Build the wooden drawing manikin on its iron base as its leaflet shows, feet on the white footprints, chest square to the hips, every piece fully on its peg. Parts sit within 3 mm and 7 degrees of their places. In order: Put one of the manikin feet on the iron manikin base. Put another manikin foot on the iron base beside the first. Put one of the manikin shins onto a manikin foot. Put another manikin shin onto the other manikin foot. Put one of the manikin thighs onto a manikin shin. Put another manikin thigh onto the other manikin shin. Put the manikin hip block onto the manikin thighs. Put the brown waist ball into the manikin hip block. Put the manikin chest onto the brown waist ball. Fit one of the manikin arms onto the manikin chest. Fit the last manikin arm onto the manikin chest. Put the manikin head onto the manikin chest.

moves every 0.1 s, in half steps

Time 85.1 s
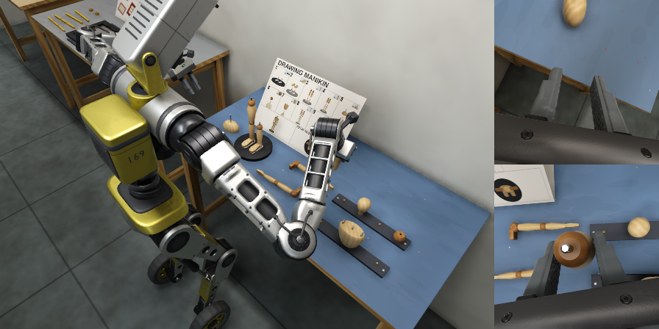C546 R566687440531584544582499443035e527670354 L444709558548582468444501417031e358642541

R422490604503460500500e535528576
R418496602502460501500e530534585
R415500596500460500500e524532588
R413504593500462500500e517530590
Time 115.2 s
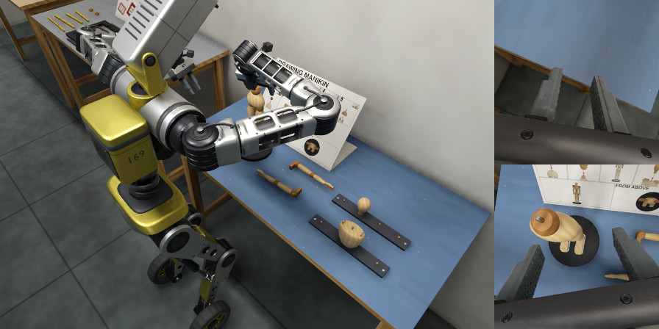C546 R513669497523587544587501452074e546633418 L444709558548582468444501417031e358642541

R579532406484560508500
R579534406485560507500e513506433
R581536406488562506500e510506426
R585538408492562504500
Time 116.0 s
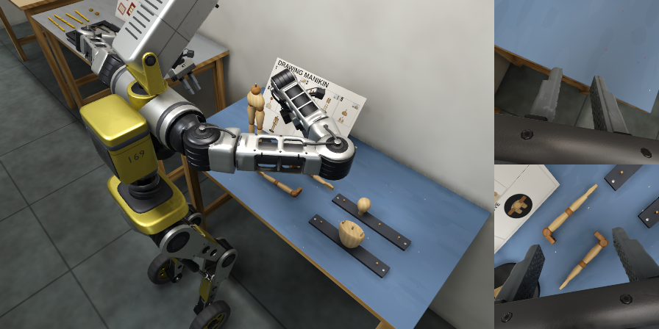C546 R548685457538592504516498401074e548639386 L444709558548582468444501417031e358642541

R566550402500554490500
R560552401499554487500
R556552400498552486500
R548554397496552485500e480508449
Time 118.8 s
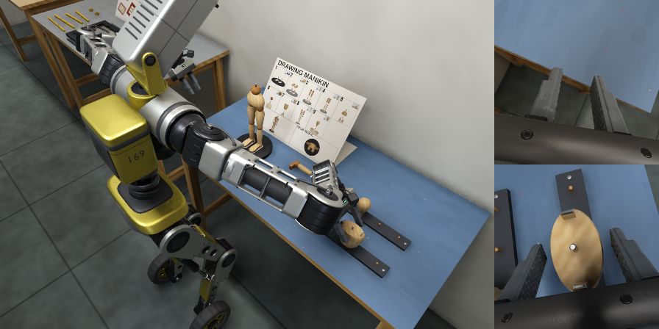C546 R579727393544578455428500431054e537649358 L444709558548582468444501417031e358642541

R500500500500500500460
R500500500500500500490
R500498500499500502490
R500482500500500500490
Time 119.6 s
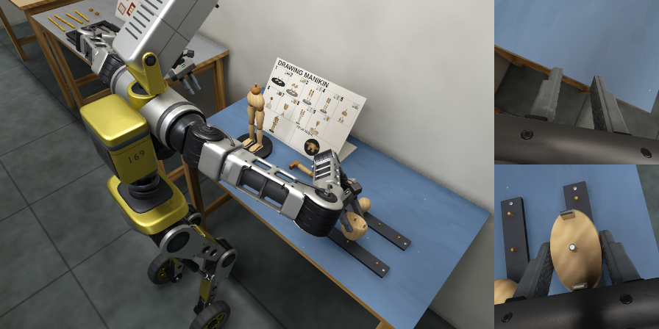C546 R579715395545578456430500429049e536646355 L444709558548582468444500417031e358642541

R502416560500466500500
R502416584500454500500e509484511
R500418600500446500500e515482520
R497420608500442500500
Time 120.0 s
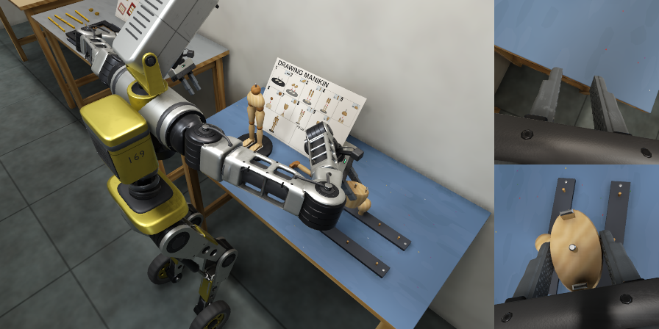C546 R579697414557578475460500408049e537642357 L444709558548582468444500417031e358642541

R493422610500440500500
R486422610501438498500
R478424607501438498500
R469426606500438500500
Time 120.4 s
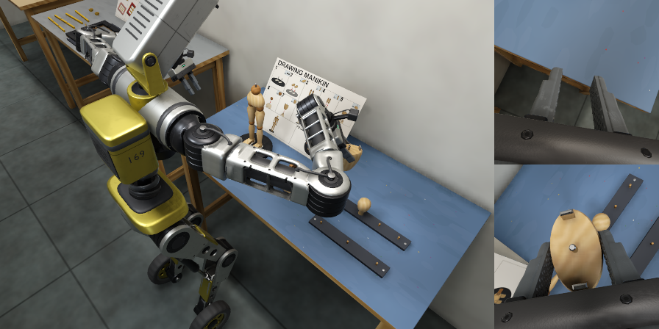C546 R576681438563578503505500400049e541640363 L444709558548582468444501417031e358642541

R461428604500436500500
R451432600500436500500e512474531
R445438596501436498500
R437442590501436498500
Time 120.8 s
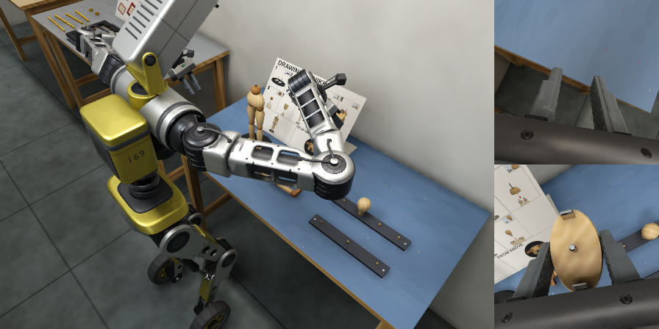C546 R564666460554578532551500414049e544635370 L444709558548582468444501417031e358642541

R427446583502436501500
R420450576502436501500
R414456569500436500500
R408462560500436500500e506480533
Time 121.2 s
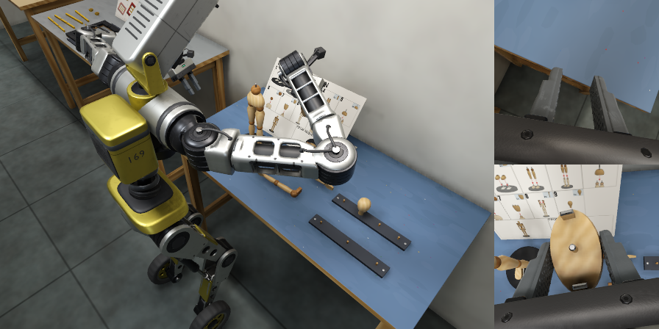C546 R546656476533578554585500448049e546632378 L444709558548582468444500417031e358642541

R403466554500436500500
R401472553500436500500
R403476554502436501500
R409480556502436501500
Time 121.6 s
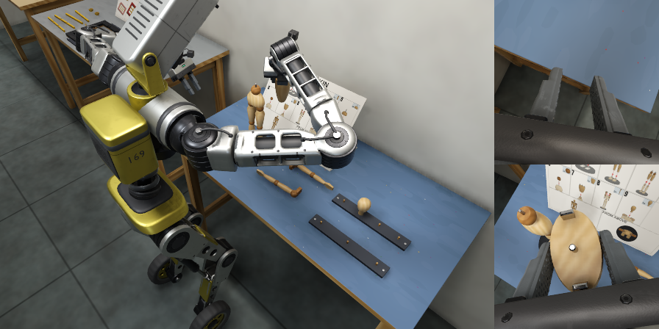C546 R525650487504577563600500494049e548629387 L444709558548582468444500417031e358642541

R414482557500436500500
R418486560500436500500
R423488563500436500500
R429490562502438501500
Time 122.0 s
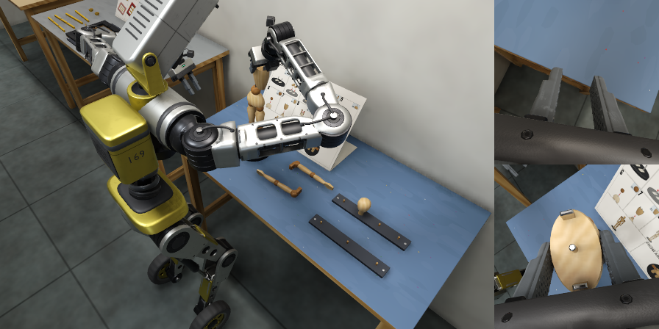C546 R508647501474578557591501541049e548630404 L444709558548582468444501417031e358642541

R431494559502440501500
R439506555500450500500e479504585
R451516551501464498500
R469520537503480500500
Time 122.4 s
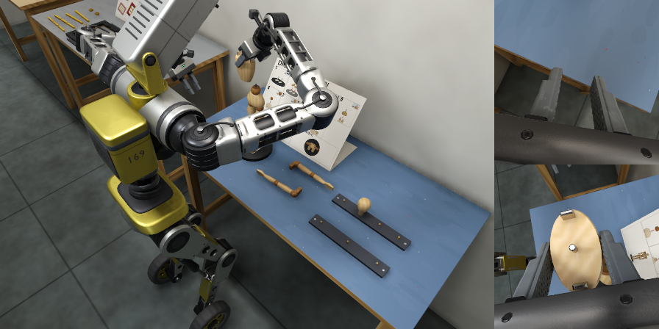C546 R496649513456578545573501569049e544631423 L444709558548582468444501417031e358642541

R483520520
R494510508
R499502502
hold
hold
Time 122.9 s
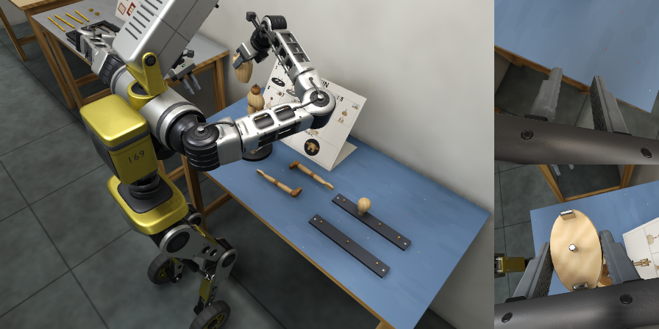C546 R494651514456577546572500570049e543633426 L444709558548582468444501417031e358642541

R516500499
R531502498
R542504496
R544504497
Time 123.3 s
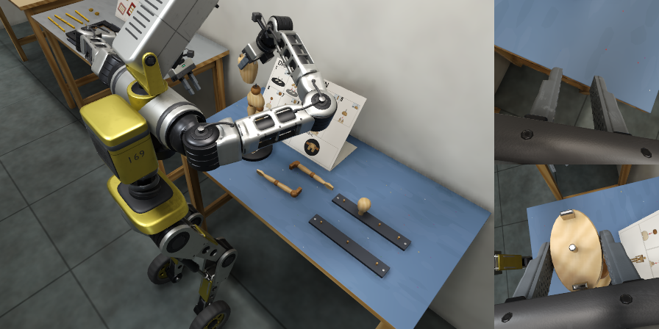C546 R500652514456577546572500569049e544634424 L444709558548582468444501417031e358642541

R536504498
R524502497
R513500499
hold
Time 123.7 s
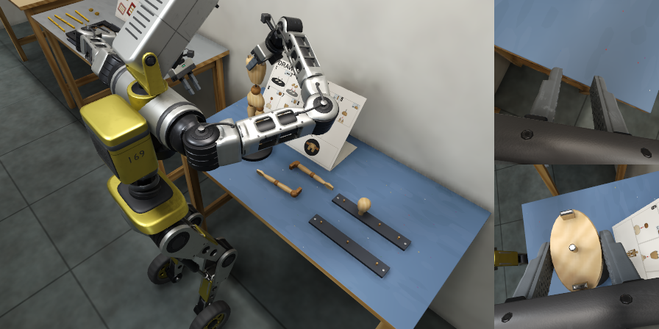C546 R506652513456577546572500569049e544635422 L444709558548582468444501417031e358642541

hold
hold
R500500500
R500504500
R500508500
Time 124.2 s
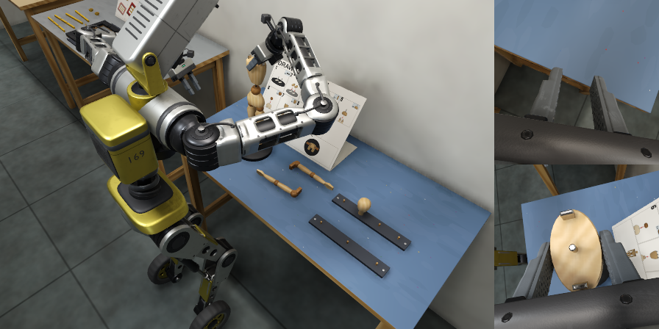C546 R506653513456577546572500569049e544635422 L444709558548582468444501417031e358642541

R500508500
R498508499
R498508499
R500510500
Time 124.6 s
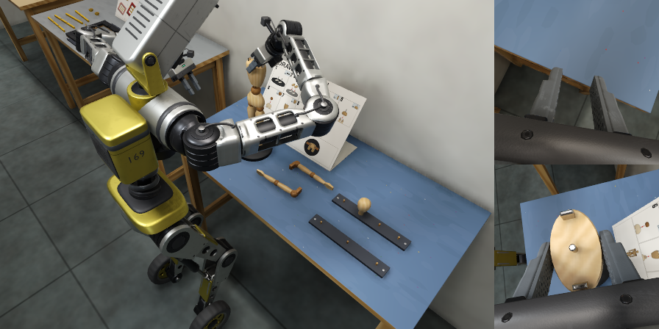C546 R506655513456577546572500569049e545636422 L444709558548582468444501417031e358642541

R500510500
R500508500
R500508500
R500508500
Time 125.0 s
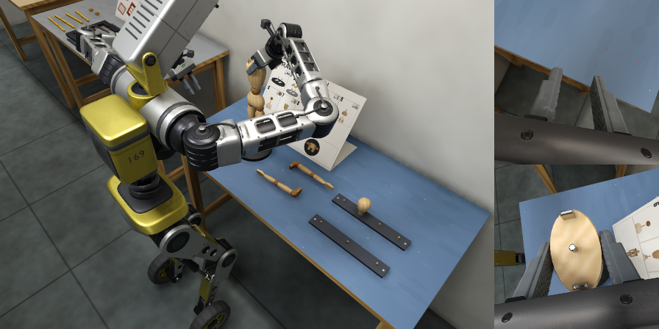C546 R506657514456577545572500569049e545637422 L444709558548582468444501417031e358642541

R500508500
R500508500
hold
R500500500
